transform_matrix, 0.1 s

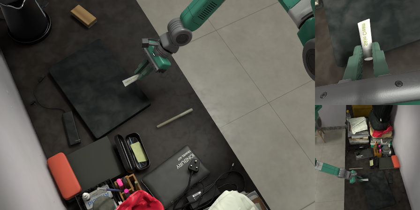R 198 505 848, -30 65 -70, 91 42 0, 16. Base. Camera -486 469 2050, 42 -2 -91, -5 -100 -1
matrix: -0.294 0.907 -0.303 0.198 0.633 0.422 0.649 0.505 0.717 -0.001 -0.697 0.848; gripper: 0.016
base: 0.000 0.000 0.000

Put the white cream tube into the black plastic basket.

matrix: -0.316 0.895 -0.314 0.174 0.631 0.446 0.635 0.551 0.708 0.002 -0.706 0.876; gripper: 0.013
